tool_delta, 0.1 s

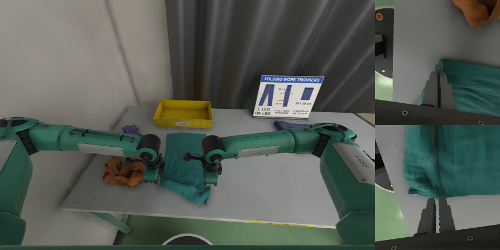R 86 552 240, 0 100 -10, 5 10 99, 6. L -132 553 249, -1 100 -10, 6 10 99, 2. Base. Head 0 42. Camera 630, 0 67 74, 100 0 0

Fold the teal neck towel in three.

R500517484503500500496 L500516484504500500498 B500500500
